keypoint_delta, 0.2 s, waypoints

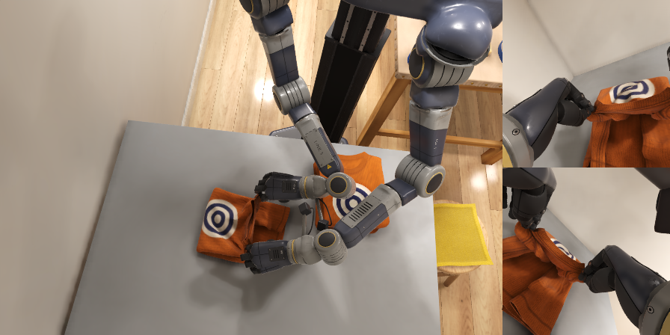R 21 1023 334, -47 87 14, -88 -47 -1, 0, tips 12 48 121, 21 43 123, 1 53 128, -12 47 122, -28 49 110. L -18 1025 182, -47 87 13, 87 43 23, 0, tips 12 -43 123, 21 -46 124, 3 -54 127, -12 -47 121, -28 -49 109. Base. Camera 1890, -1 92 39, 100 1 0

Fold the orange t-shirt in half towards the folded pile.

R516505494492497503492496503t509533478i497482489m505482490l500500500 L515505494494497503494497503t510462475i497521488m502517491r500499500l500500500 B500500500
